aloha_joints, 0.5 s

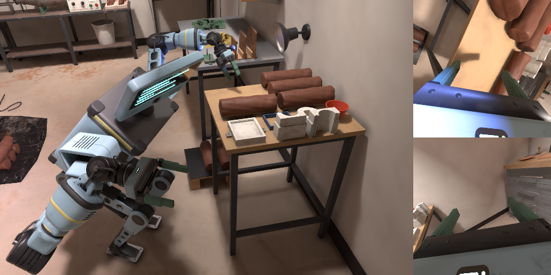R joints 50 80 40 138 59 -61 -132, 532 -383 949, 99 8 -8, 8 -100 -4, 110. L joints 89 127 -35 109 -39 62 42, 444 517 842, 56 -28 -78, 58 -55 60, 94. Torso joints 88. Base. Camera 807 -878 1507, -28 75 -59, 94 32 -4
[1.558, 2.225, -0.606, 1.901, -0.687, 1.082, 0.730, 0.85, 0.868, 1.404, 0.691, 2.414, 1.029, -1.070, -2.310, 1.00, 0.088, 0.000, 0.000, 0.000]

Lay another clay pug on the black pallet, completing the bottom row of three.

[1.312, 2.280, -0.137, 2.094, -0.628, 1.052, 0.889, 0.85, 0.868, 1.403, 0.691, 2.413, 1.030, -1.069, -2.311, 1.00, 0.088, 0.000, 0.000, 0.000]
